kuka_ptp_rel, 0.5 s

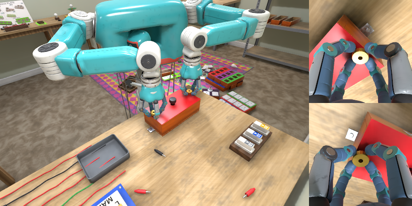R joints 82 34 -67 90 -95 93 161, 474 -85 79, -1 0 -100, -1 100 0, 23, tips 0 -18 124, 19 0 124, 0 19 123, -18 0 124. L joints 83 40 -71 109 -92 91 -161, 400 93 80, -1 1 -100, -40 92 1, 23, tips 0 18 123, 19 0 123, 0 -19 123, -19 0 124. Torso joints 375. Base. Camera 914 -197 481, -76 20 -62, 30 95 -6

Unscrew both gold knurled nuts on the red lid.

R: PTP_REL {A1 0.82, A2 0.20, A3 -1.12, A4 0.02, A5 0.70, A6 -0.81, A7 -41.95}
R: GRIP(2.5)
R: SET_thumb({thumb_x 0.0, thumb_y 25.5, thumb_z -20.5})
R: SET_index({index_x -36.1, index_y 0.0, index_z -30.7})
R: SET_middle({middle_x 0.0, middle_y -34.8, middle_z -30.2})
R: SET_ring({ring_x 36.1, ring_y 0.0, ring_z -31.6})
L: PTP_REL {A1 -0.59, A2 -0.12, A3 0.64, A4 0.16, A5 -0.45, A6 0.67, A7 42.09}
L: GRIP(2.6)
L: SET_thumb({thumb_x 0.0, thumb_y -23.1, thumb_z -17.0})
L: SET_index({index_x -32.6, index_y 0.0, index_z -25.7})
L: SET_middle({middle_x 0.0, middle_y 32.7, middle_z -25.8})
L: SET_ring({ring_x 32.1, ring_y 0.0, ring_z -26.1})
